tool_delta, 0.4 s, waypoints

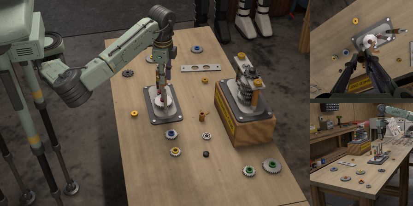R -4 855 1069, 0 100 0, 31 0 95, 19. Base. Camera 1054, -3 68 74, 100 4 0

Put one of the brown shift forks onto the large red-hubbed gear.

R496498563500499498490 B500500500
